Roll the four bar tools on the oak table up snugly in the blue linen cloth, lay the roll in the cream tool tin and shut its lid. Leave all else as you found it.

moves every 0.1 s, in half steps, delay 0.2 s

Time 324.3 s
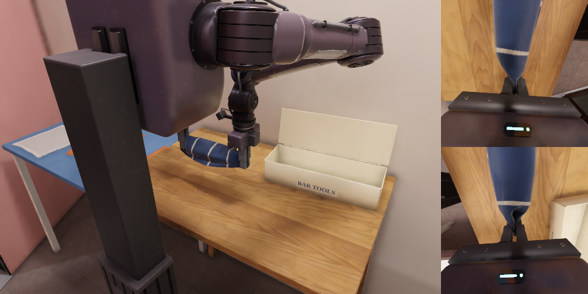C529 R518633453500600500559500581007e580537423 L468632490500600500441500419007e409540526

B502495500
B502495500
B502495500
B502495500
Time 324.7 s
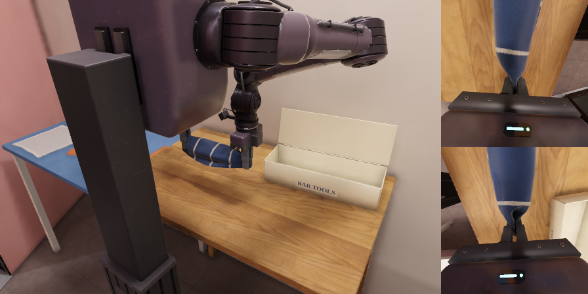C529 R520633452500600500559500581007e582537422 L470632489500600500441500419007e411540526

B502496500
B502496500
B502495500
B502495500
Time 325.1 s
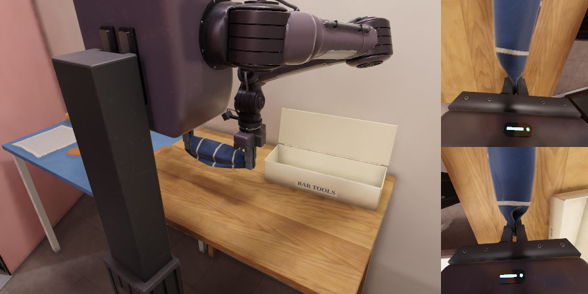C529 R523633451500600500559500581007e584537422 L472632489500600500441500419007e413540525

B503495500
B502495500
B502495500
B502496500
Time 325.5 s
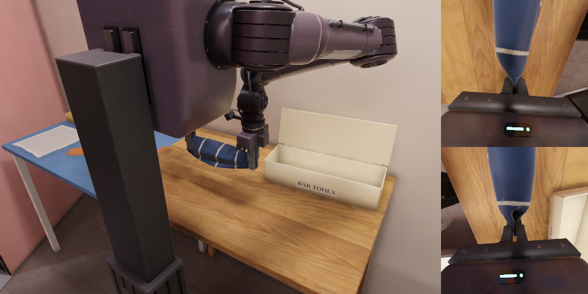C529 R525633451500600500559500581007e587537421 L474632488500600500441500419007e416540525

B502496500
B502496500
B502496500
B501496500
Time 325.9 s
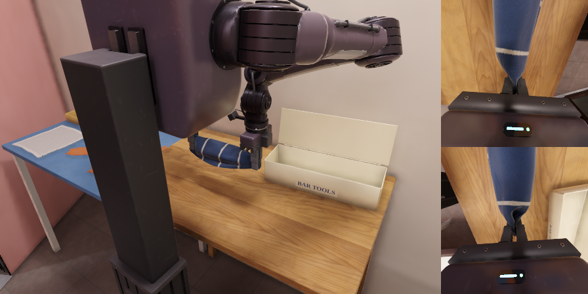C529 R527633450500600500559500581007e589537420 L476632488500600500441500419007e418540524

B501496500
B501497500
B501498500
B501498500
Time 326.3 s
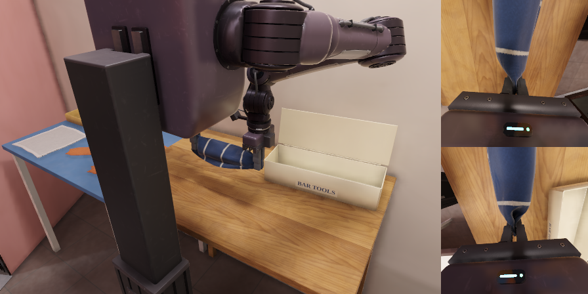C529 R529633450500600500559500581007e590537420 L478632487500600500441500419007e419540524

B501498500
B501498500
B501498500
hold
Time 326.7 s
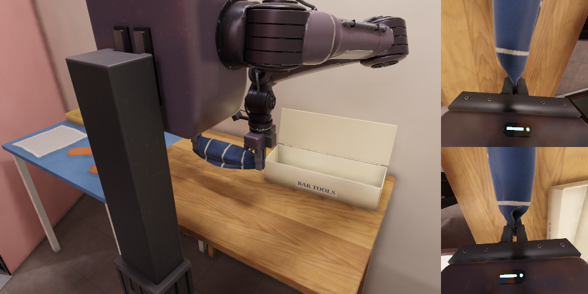C529 R530633450500600500559500581007e591537420 L479632487500600500441500419007e420540523

hold
B500499500
hold
B501498500
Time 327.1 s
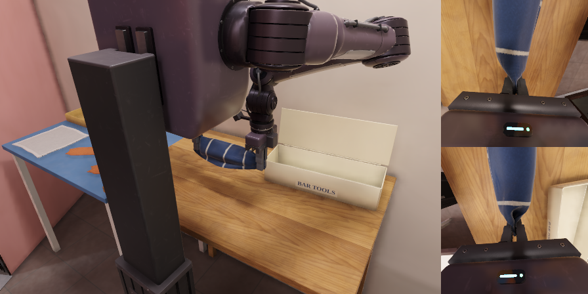C529 R530633449500600500559500581007e592537420 L480632487500600500441500419007e421540523

B502497500
hold
hold
hold
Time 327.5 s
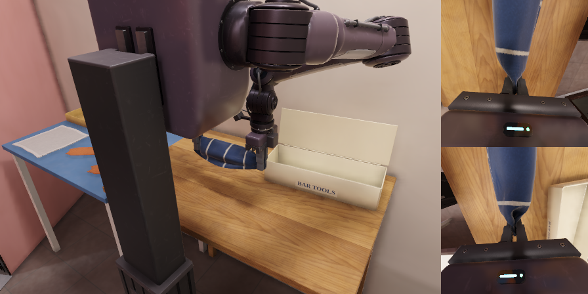C529 R531633449500600500559500581007e593537419 L480632486500600500441500419007e422540523

hold
hold
hold
hold
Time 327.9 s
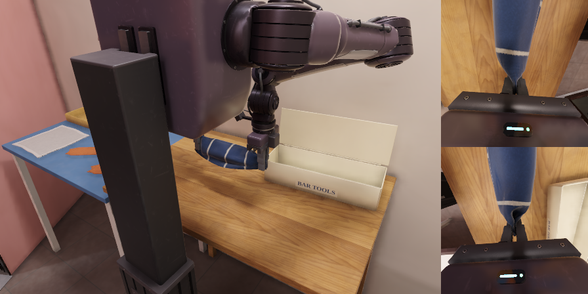C529 R531633449500600500559500581007e593537419 L481632486500600500441500419007e422540523

R534496501 L533498499
R566496503500498500500 L565498500500498500500e576498516
R589498502 L587498500e598488518
R599498504 L595498499500498500500e605476513
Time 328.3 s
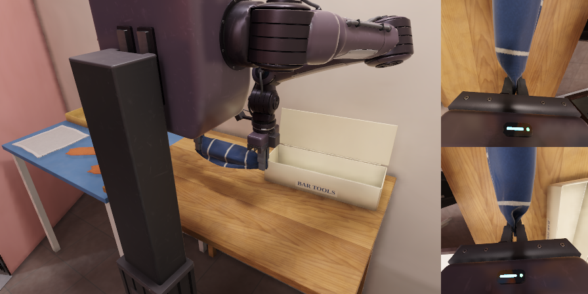C529 R536632450500600500559500581007e596536414 L485632487500600500441500419007e430540525

R598496506502498500500 L593498501e599484502
R596496505502496500500 L591498502502498500500e588496496
R594496505 L591498500500496498500e587498488
R594496507500498498500 L591496502500496498500e588484484
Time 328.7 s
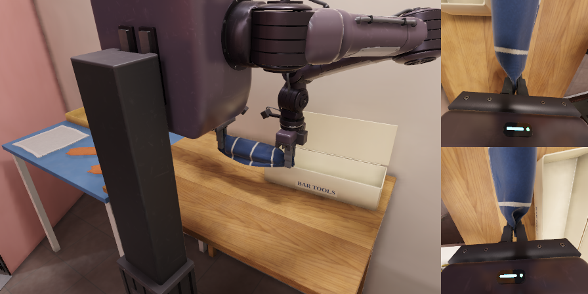C529 R557633451500600500557500582007e602531399 L506633487500600500442500418007e452537525

R594498507500496498500 L590496504e587484477
R596498507 L592498505500498500500e577494474
R596498507500498500500 L591498502e576500468
R594496507500498500500 L591498502500498498500
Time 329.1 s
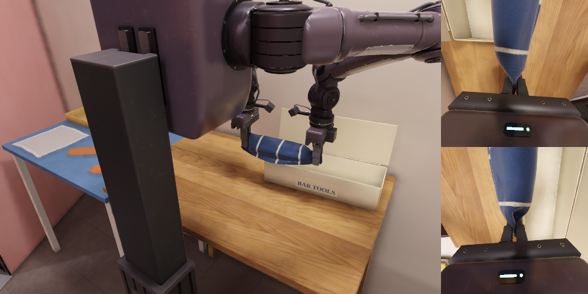C529 R576633452500600500556500583007e603529392 L524632488500600500444500417007e466535522

R592496507 L591498502500496498500
R590496508500498498500 L587496502
R578496506 L575496502500498498500
R562496506500498500500 L559496501
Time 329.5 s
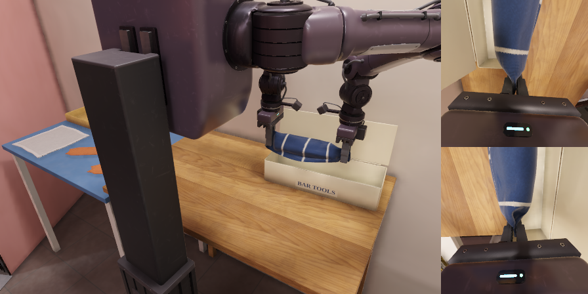C529 R601633454500600500554500584007e604527389 L548633488499600500446499416007e486535511

R532496503 L530498501
R506496501
hold
L494496501
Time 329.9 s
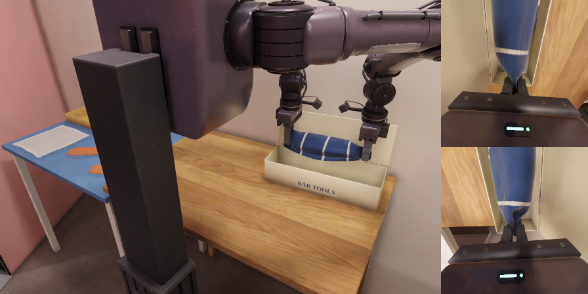C529 R613633455499600500553500585007e604527390 L559633488500600500446500416007e492536506

hold
hold
R498498498
L496496501
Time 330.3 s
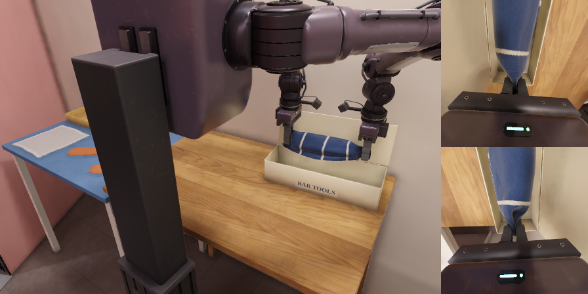C529 R612632455500600500553500585007e604527390 L559632489500600500446500416007e492536506

hold
hold
hold
L496498499
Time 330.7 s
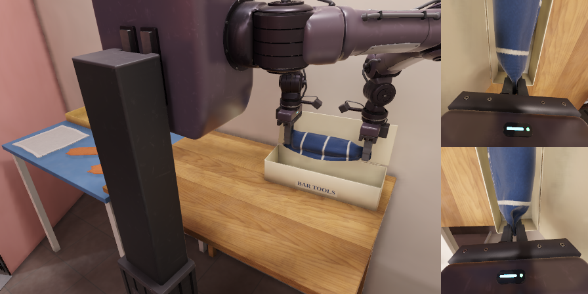C529 R612633455500600500553500585007e604527390 L559632489500600500446500416007e492536506

R498502500 L496504499
R500524502505498497500e500510514 L496526501504498499500
R499550506507498495500e497520518 L497550506507498497500
R500568510509498495500 L499568506509498495500
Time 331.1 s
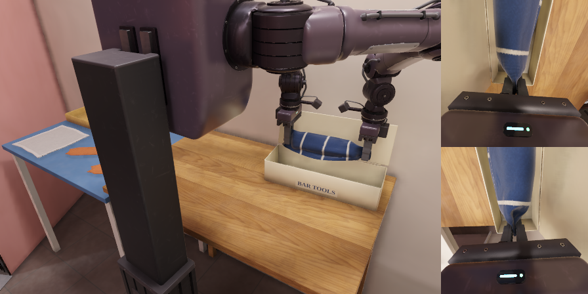C529 R613634455500600500553500585007e604528391 L559634489500600500447500415007e492537505

R500576510509498493500 L499578508509498493500
R501578508509500493500 L499580508509500493500
R501572506509500495500 L499572506509500493500
R494554497 L495554495
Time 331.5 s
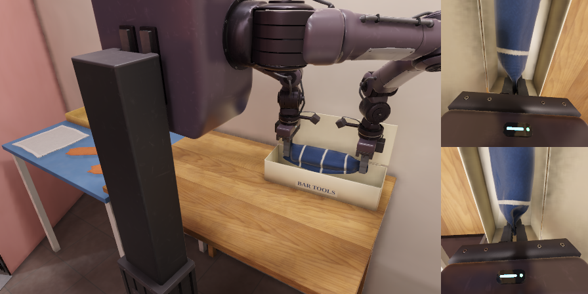C529 R613650457504600506552493585007e602536394 L559650491503600506448507415007e493546501

R488534484500500500500 L488534486500500500500
R483520477496500501500 L483522477496500501500
R482514475493500505500 L480516474491500503500
R480512472491500507500 L480514474489500506500
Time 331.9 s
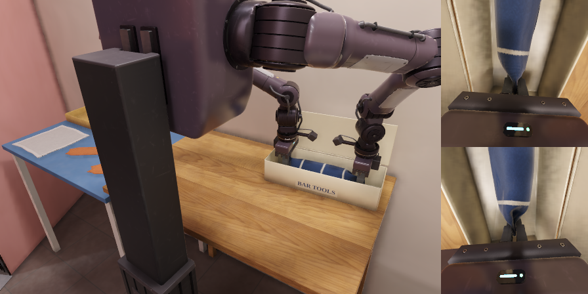C529 R612661456505600508552491585007e601542395 L559661489505600509448510415007e494552498

R484510475489500506500 L483510477489500506500
R490506486491500505500 L488506484491500505500
R495502495496500501533 L493502493496500501533
R496500497
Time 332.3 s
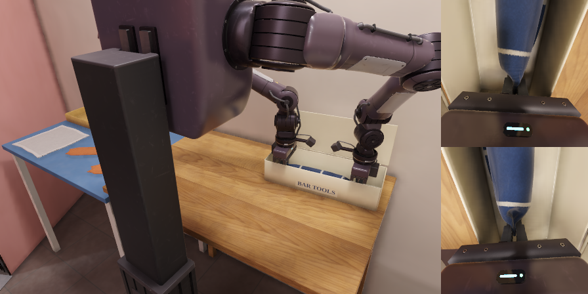C529 R609664451501600501552499585007e600543396 L555664484501600501448501415007e494554497

R496498497 L496498499e509494495
Re498498510
hold
hold
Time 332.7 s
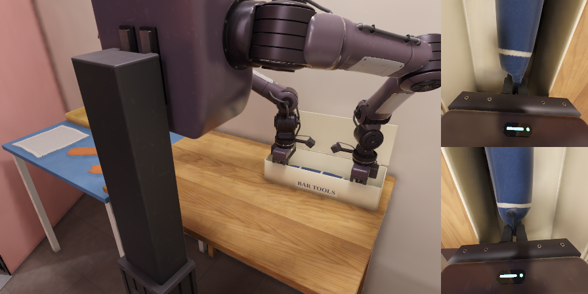C529 R609665451500600500552500585009e600543397 L555665484500600500448500415007e494554497

hold
hold
hold
hold
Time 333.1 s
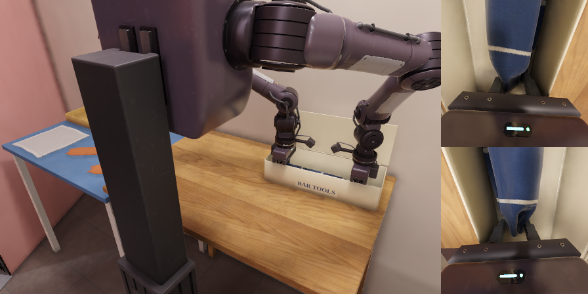C529 R609665451500600500552500585040e600543397 L555665484500600500448500415040e494553497

hold
hold
R496496499
R496494499 L494496499
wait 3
R498464500 L498464500
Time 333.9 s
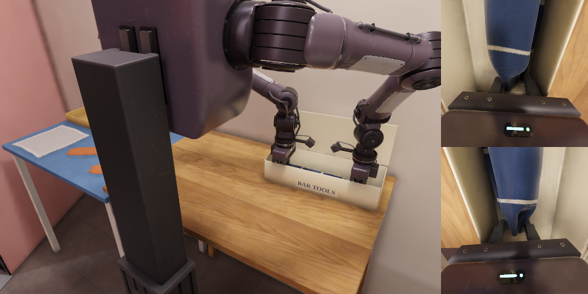C529 R609664451500600500552500585040e601542397 L555664484500600500448500415040e494553497

R498428500 L498430500
R496404499 L496406501
R495398495500500500520 L496398501500500500494
R497398483e510450463 L501392508504500499500
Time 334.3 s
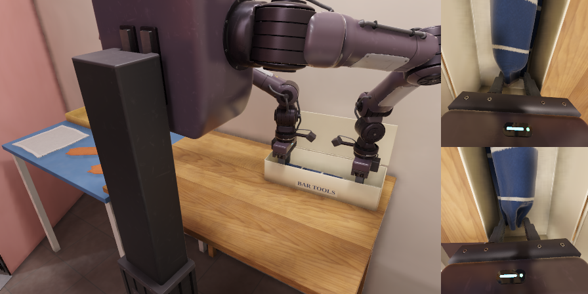C529 R609657451500600500552500585040e602538394 L555657484500600500448500415040e493549501

R496410463e508452453 L503394517509500497500
R495442432 L510396528513500492500
R493474406 L513400534518500489500e496434514
R491488391 L514400539520500489500
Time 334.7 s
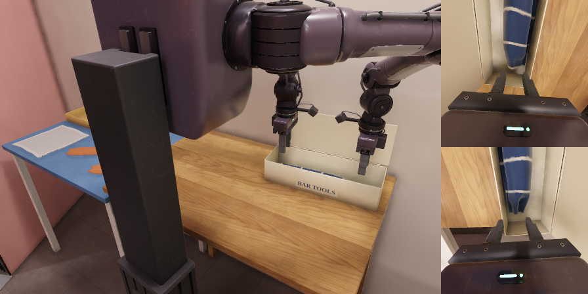C529 R609635447501600500552499585055e604527383 L556634486502600504448504415034e490537507

R493490392 L515402543520500489500e498410500
R493490394 L520426552522500487500e504414490
R492490397 L525454559525500484500e504450490
R492492410 L526484555525500486500
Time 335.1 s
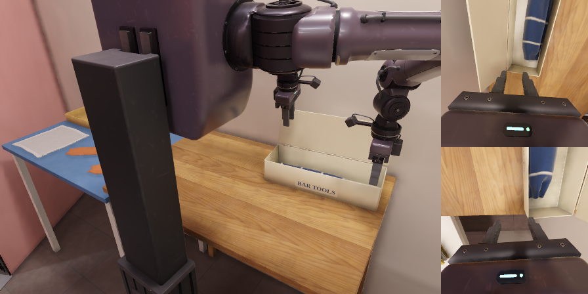C529 R607631422500600500552499585060e599526354 L561610496512597520449524417034e488516509

R493494432 L521502546520500487500
R496496463 L512506526511500492500
hold
hold
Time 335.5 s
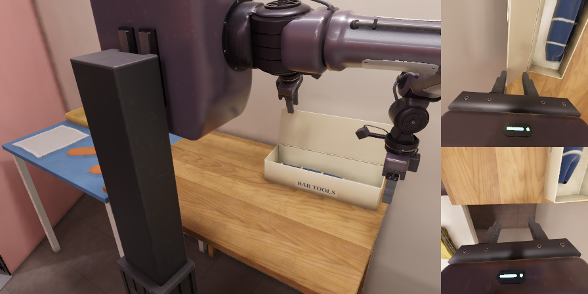C529 R606630404500600500552500585060e591527339 L566607506522591535452541423034e489514509

hold
hold
hold
hold
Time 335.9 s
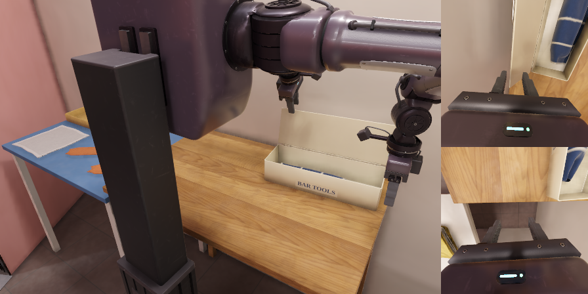C529 R606630404500600500552500585060e591527339 L566607507522591536453542423034e489514509

L498500498
L498500498
hold
hold
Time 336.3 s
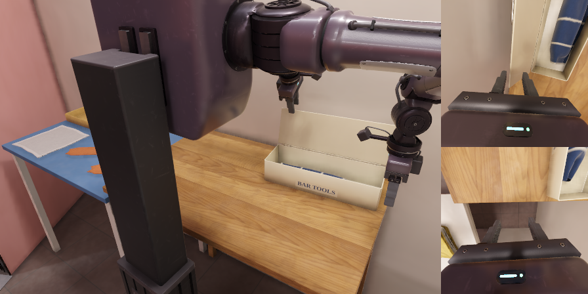C529 R606630404500600500552500585060e591527339 L567607507522591536453542423034e489514509

hold
L499516506
L502534512
L498536502
L488528484
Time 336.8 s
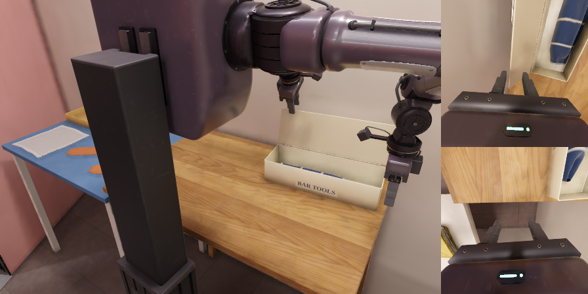C529 R606630404500600500552500585060e591527339 L567610507522591536453542423034e490517508

L474518461502500498500
R496498497 L463512443502500498500
L461506439507500497500e508498491
L463510443509500493500e519502485
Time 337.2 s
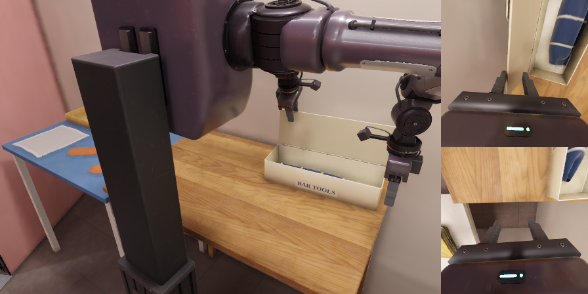C529 R606630404500600500552500585060e591527339 L564616503523590537453543423034e490519508

L466522448511500494500
L469534454511500494500
L472542457511500494500
L473550463509500495500
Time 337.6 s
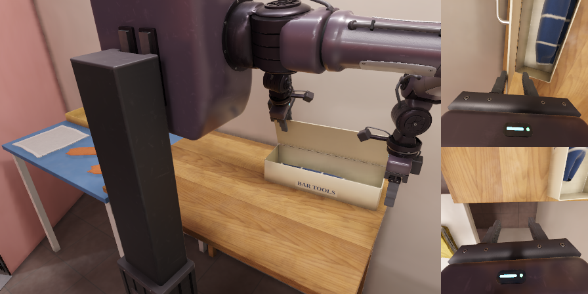C529 R606630403500600500552500585060e591527339 L557619492526587542454550426034e493520506

L479554468507500495500
L482552475507500495500
L487542482505500497500
L489530490502500498500
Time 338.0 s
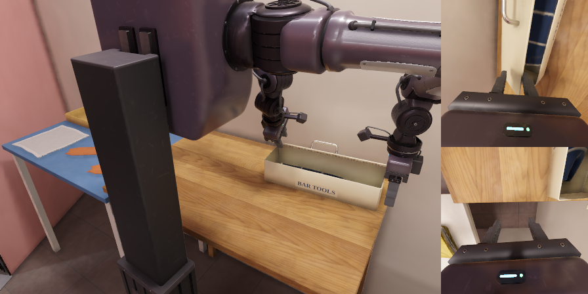C529 R606630404500600500552500585060e591527339 L552630483530582548457557430034e499529500

L493524493
L493522493
L490520488e499524496
L486514484e494530497
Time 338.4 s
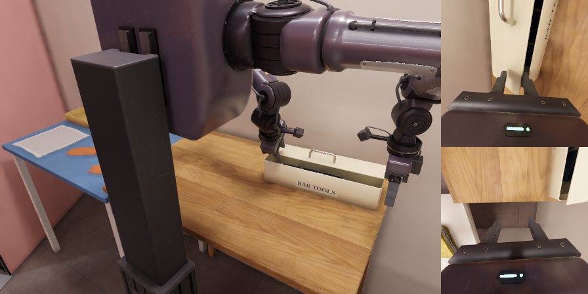C529 R606630404500600500552500585060e591527339 L551638481531581550458559431034e501535496

L485508479
L483498477498500500526
L480478472493500505500
L478458470484500510500
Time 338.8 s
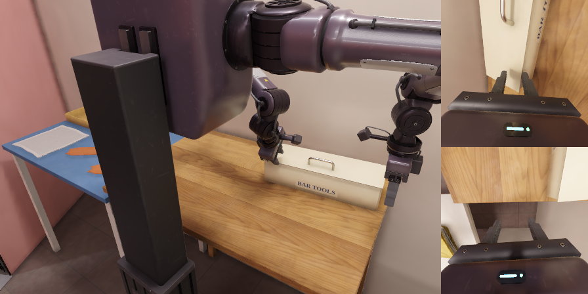C529 R606630404500600500552500585060e591527339 L549641477531581550458559431034e500540496

L477438466475500514500e493440521
L474426461471500518500e499402518
L476430462473500516500e499404508
L479444468480500513500e496424501
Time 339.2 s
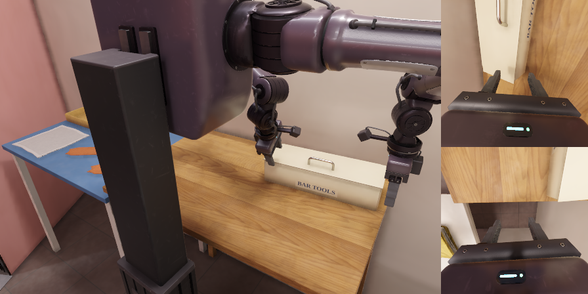C529 R606630404500600500552500585060e591527339 L544631470524589538453545424060e499528500

L487468482489500508500e496454499
hold
hold
hold
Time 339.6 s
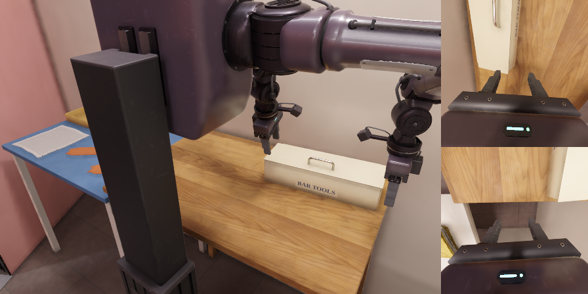C529 R606630403500600500552500585060e591527339 L541621464516595527450531419060e498517500

hold
hold
L496500501
hold
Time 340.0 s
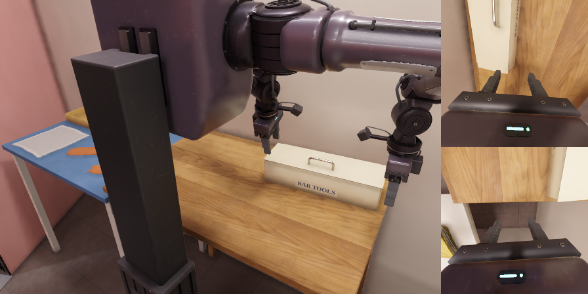C529 R606630404500600500552500585060e591527339 L541621464516595526450531419060e498517500

hold
hold
hold
hold
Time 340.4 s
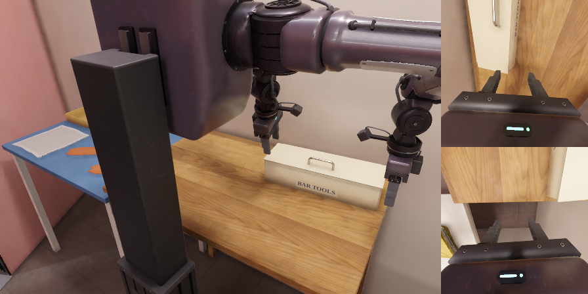C529 R606630404500600500552500585060e591527339 L541621465516595527450531419060e498517500

hold
hold
hold
hold
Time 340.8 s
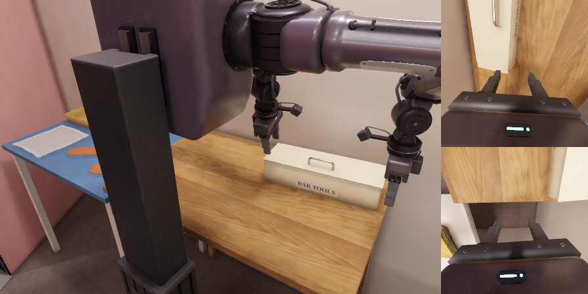C529 R606630404500600500552500585060e591527339 L541621465516595527450531419060e498517500

done
